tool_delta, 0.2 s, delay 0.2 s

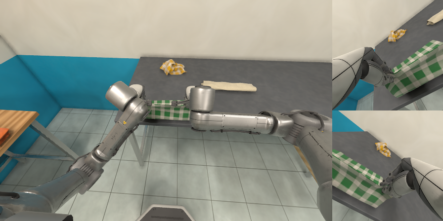R 106 465 459, 2 98 21, 6 -21 98, 0, tips 17 42 135, 29 52 135, 6 55 136, -11 51 132. L -119 466 470, 2 98 21, -6 21 -98, 0, tips 17 -42 135, 25 -56 136, 7 -54 136, -11 -52 131. Base. Head 3 48. Camera 1387, 0 74 67, 100 0 0

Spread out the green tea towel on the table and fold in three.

R502554518523500500500t502524491i493488495m500493496r500500500 L495456517476500499500t503476490i496516493m499508496r500499501 B500500500
